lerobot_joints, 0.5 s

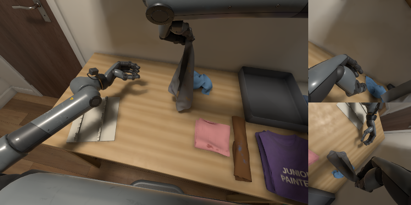R joints 107 48 -78 115 81 -95 -1, 525 -35 346, 38 -73 -57, 36 69 -64, 0, tips 16 39 124, 24 51 125, 6 50 126, -13 48 121. L joints 0 55 -22 121 57 -14 73, 563 149 154, 21 -94 -26, -98 -22 0, 28, tips 17 -24 124, 26 -69 125, 6 -69 125, -15 -69 121. Torso joints 596. Base. Head 8 55. Camera 122 10 580, 57 8 -82, 14 -99 0
{"right_j1.pos": 107.0, "right_j2.pos": 47.5, "right_j3.pos": -77.8, "right_j4.pos": 114.8, "right_j5.pos": 81.5, "right_j6.pos": -94.6, "right_j7.pos": -0.7, "right_grip.pos": 0, "right_thumb_x.pos": 16.0, "right_thumb_y.pos": 39.1, "right_thumb_z.pos": 124.2, "right_index_x.pos": 23.8, "right_index_y.pos": 51.0, "right_index_z.pos": 125.1, "right_middle_x.pos": 5.6, "right_middle_y.pos": 50.2, "right_middle_z.pos": 125.6, "right_ring_x.pos": -12.6, "right_ring_y.pos": 47.5, "right_ring_z.pos": 121.3, "left_j1.pos": -0.1, "left_j2.pos": 55.3, "left_j3.pos": -22.0, "left_j4.pos": 121.3, "left_j5.pos": 57.1, "left_j6.pos": -13.7, "left_j7.pos": 73.4, "left_grip.pos": 29, "left_thumb_x.pos": 17.0, "left_thumb_y.pos": -24.3, "left_thumb_z.pos": 123.8, "left_index_x.pos": 25.5, "left_index_y.pos": -69.0, "left_index_z.pos": 124.9, "left_middle_x.pos": 5.6, "left_middle_y.pos": -68.9, "left_middle_z.pos": 124.7, "left_ring_x.pos": -14.6, "left_ring_y.pos": -68.9, "left_ring_z.pos": 120.6, "t1.pos": 595.7, "forward.pos": 0.0, "left.pos": 0.0, "turn_left.pos": 0.0, "pan.pos": 7.9, "tilt.pos": 55.1}

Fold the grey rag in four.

{"right_j1.pos": 107.8, "right_j2.pos": 43.1, "right_j3.pos": -79.1, "right_j4.pos": 110.5, "right_j5.pos": 83.4, "right_j6.pos": -99.7, "right_j7.pos": 9.6, "right_grip.pos": 0, "right_thumb_x.pos": 18.8, "right_thumb_y.pos": 55.0, "right_thumb_z.pos": 118.8, "right_index_x.pos": 22.8, "right_index_y.pos": 42.2, "right_index_z.pos": 121.7, "right_middle_x.pos": 5.6, "right_middle_y.pos": 43.4, "right_middle_z.pos": 122.2, "right_ring_x.pos": -13.0, "right_ring_y.pos": 47.4, "right_ring_z.pos": 121.3, "left_j1.pos": -4.5, "left_j2.pos": 48.1, "left_j3.pos": -19.0, "left_j4.pos": 123.2, "left_j5.pos": 48.4, "left_j6.pos": -17.8, "left_j7.pos": 75.6, "left_grip.pos": 29, "left_thumb_x.pos": 16.9, "left_thumb_y.pos": -24.5, "left_thumb_z.pos": 123.6, "left_index_x.pos": 25.6, "left_index_y.pos": -69.3, "left_index_z.pos": 124.9, "left_middle_x.pos": 5.6, "left_middle_y.pos": -68.9, "left_middle_z.pos": 124.7, "left_ring_x.pos": -15.0, "left_ring_y.pos": -69.0, "left_ring_z.pos": 120.5, "t1.pos": 595.7, "forward.pos": 0.0, "left.pos": 0.0, "turn_left.pos": 0.0, "pan.pos": 8.0, "tilt.pos": 55.1}
